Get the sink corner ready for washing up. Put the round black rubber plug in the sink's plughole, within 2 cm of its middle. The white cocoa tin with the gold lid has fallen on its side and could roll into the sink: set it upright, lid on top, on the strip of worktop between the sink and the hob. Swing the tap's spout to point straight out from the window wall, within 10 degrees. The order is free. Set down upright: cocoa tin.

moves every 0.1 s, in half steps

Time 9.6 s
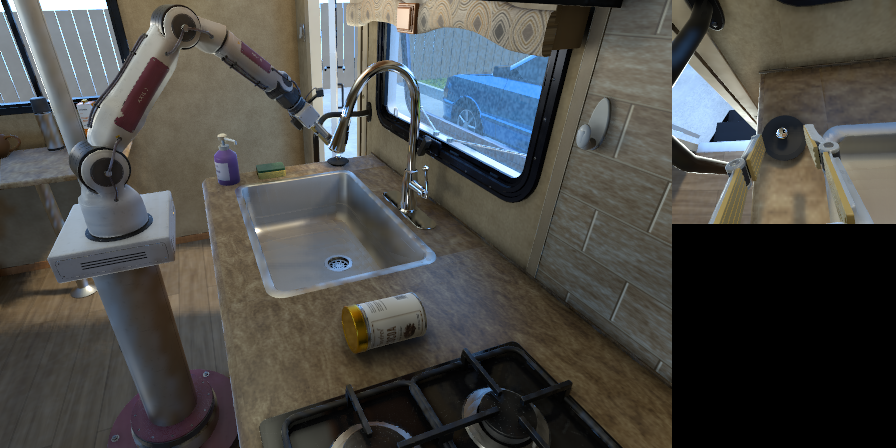C530 R490616596557577530547500412054

hold
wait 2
R504508502500500500496
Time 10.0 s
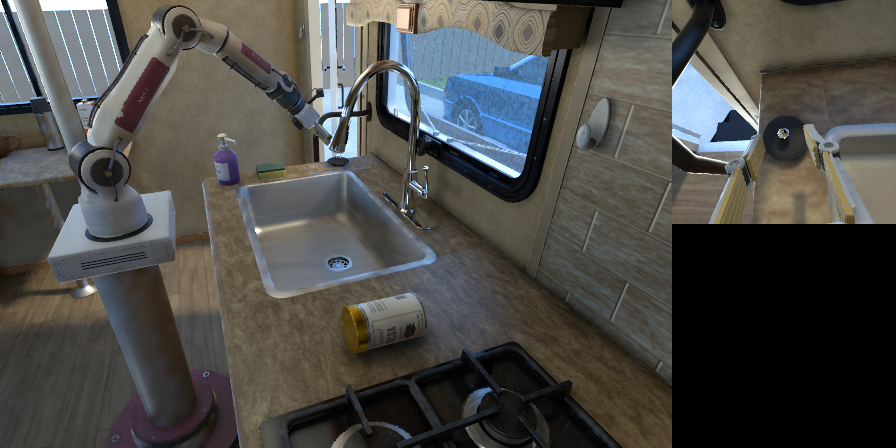C530 R490616596556577531547500412054

R510518507500500500488
R518534514
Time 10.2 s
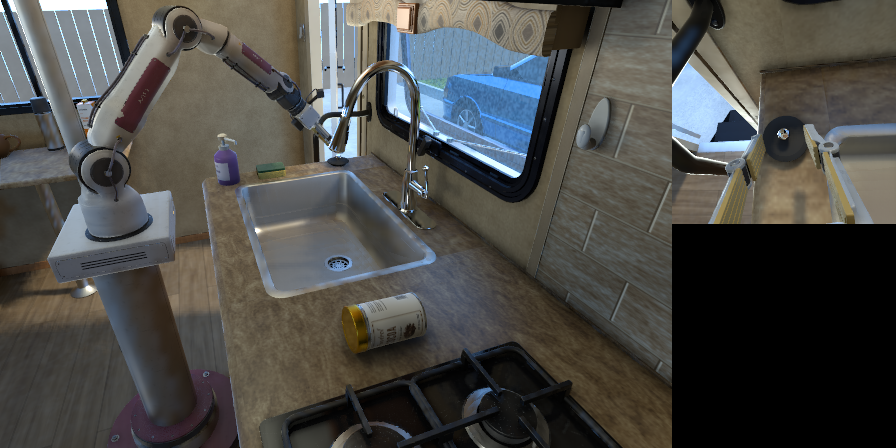C530 R490617596556577531547500412053

R524546520500500500489
R524552520
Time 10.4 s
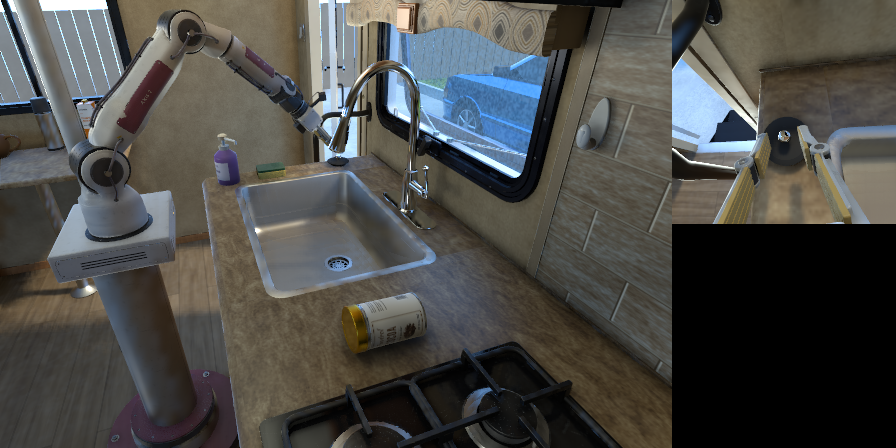C530 R492621598556577531547500412038

R522548516
R514536509
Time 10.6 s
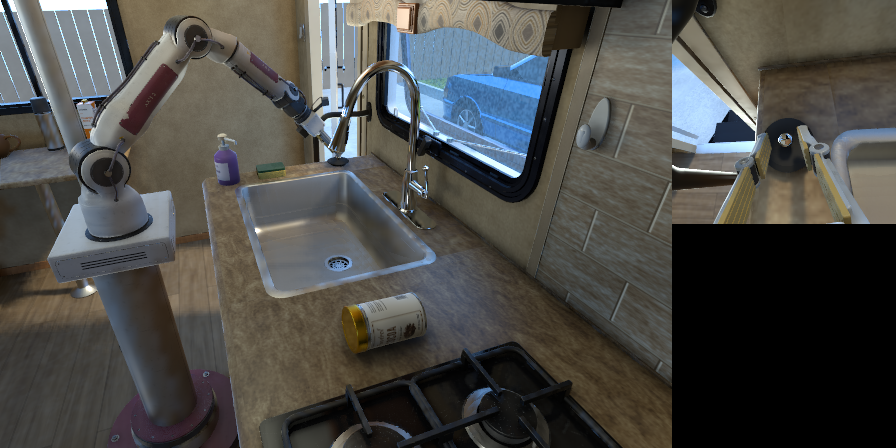C530 R494625599556577530547500412037

R509522506
R504512502500498500500
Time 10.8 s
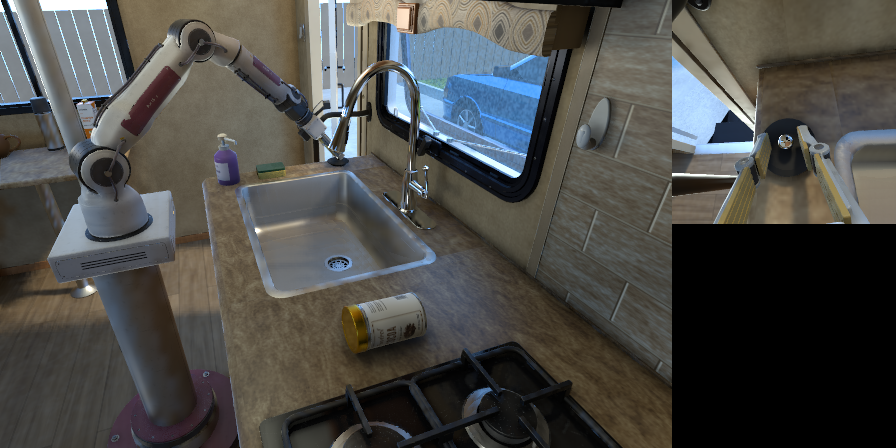C530 R495627600556577530547500412037

hold
hold
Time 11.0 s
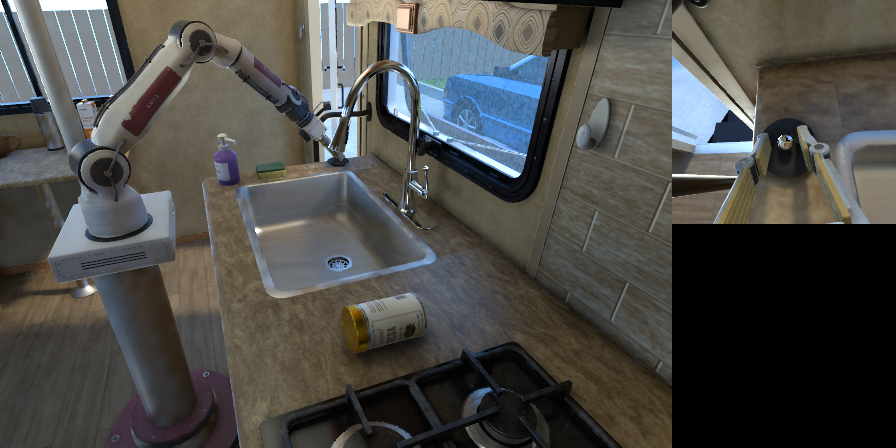C530 R495628600556577531548500412037

R500500500500500500476
hold
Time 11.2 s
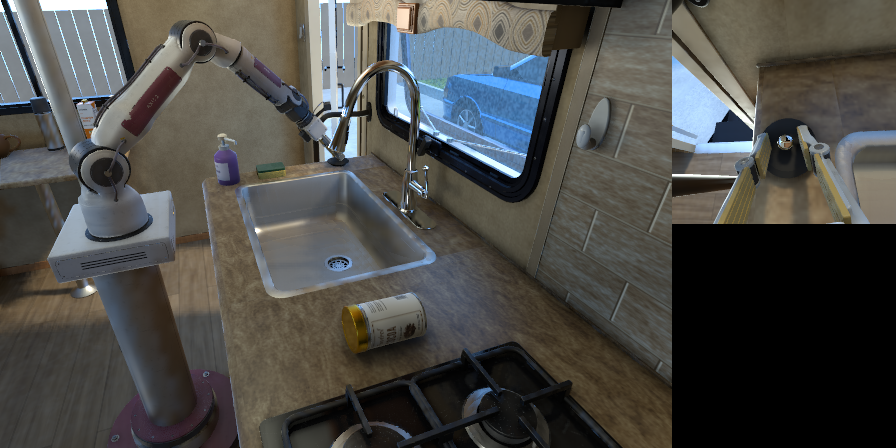C530 R495628600556577531548500412037

hold
hold
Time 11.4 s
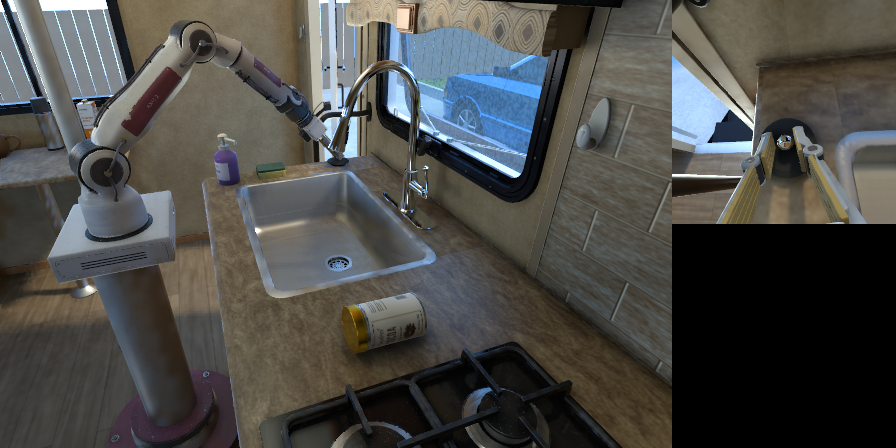C530 R495628600556577531548500412019

hold
hold
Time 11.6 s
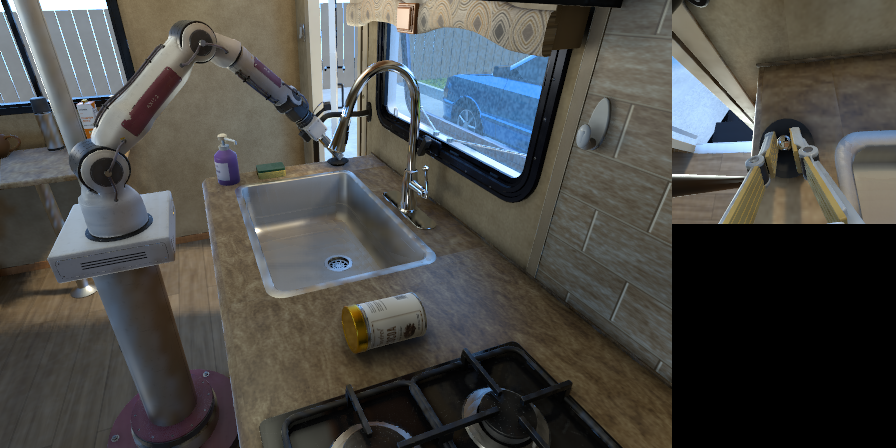C530 R495628600556577531548500412018

hold
R500500500500500500495
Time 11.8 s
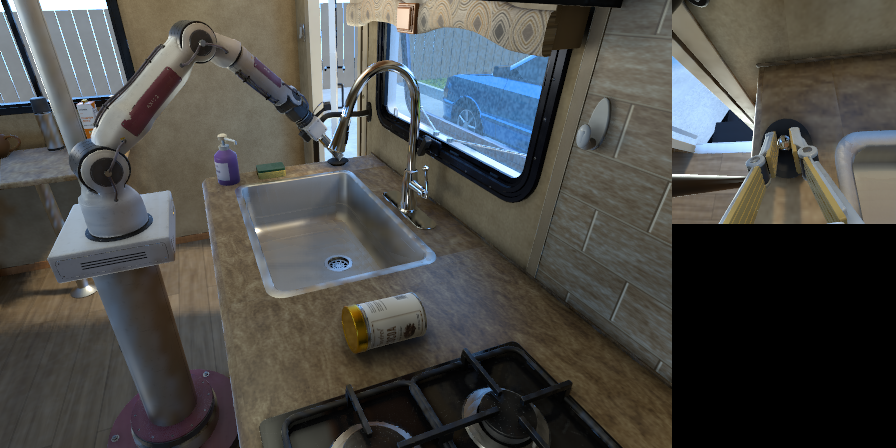C530 R495628600556577531548500412016

hold
hold
R499492498
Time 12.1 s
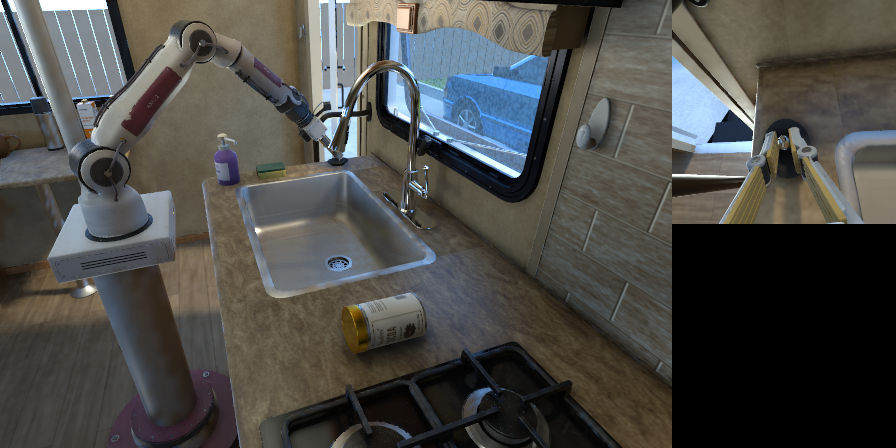C530 R495628600556577531548500412016

R499482496
R498468480
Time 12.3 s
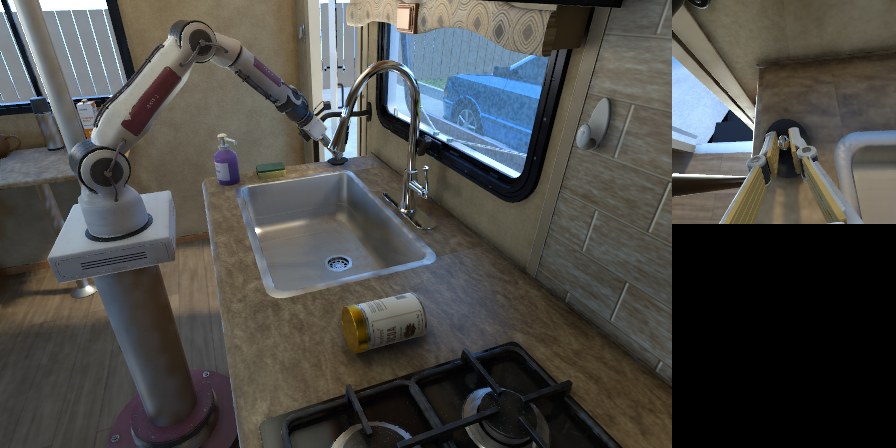C530 R495627600556577531548500412015

R498460460500498497500
R495456432
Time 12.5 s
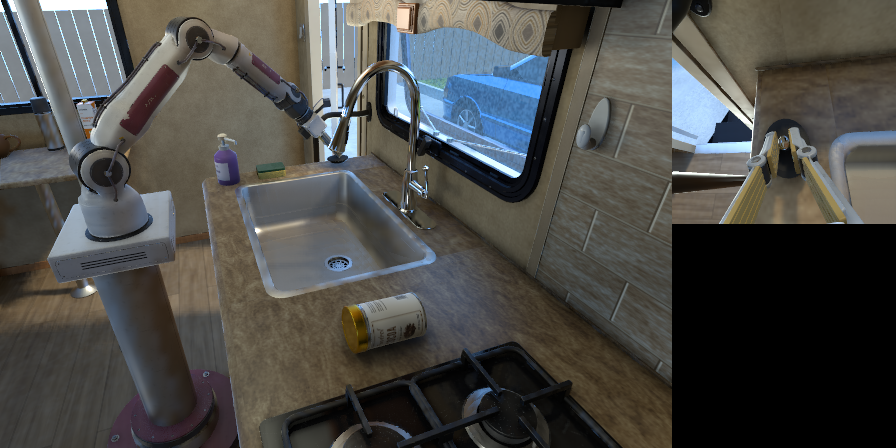C530 R495624597556577531548500412015

R494456409500498497500
R493464387500498497500
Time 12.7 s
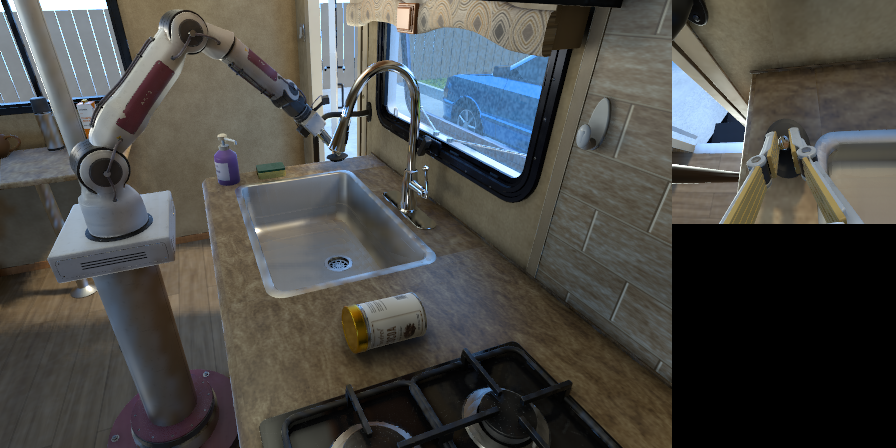C530 R495621593557576531549500413015

R490476377500498497500
R491492371500498497500
